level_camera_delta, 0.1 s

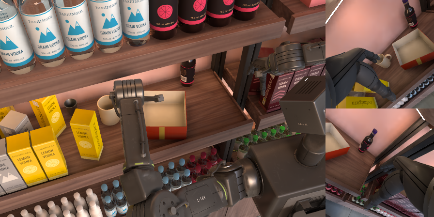R 299 762 784, 0 100 0, -25 0 97, 81, tips 13 -10 103, 18 89 104, 3 90 105, -11 90 102, -24 88 86. L -96 763 662, 0 100 0, 25 0 -97, 81, tips 13 11 103, 20 -89 104, 5 -90 105, -9 -33 59, -18 -33 53. Camera 1034, 0 75 66, 100 0 0

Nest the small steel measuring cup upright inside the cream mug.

R500500500500500500500 L499501501500500500500t500497501i500505500m500503500r500499496l500499498
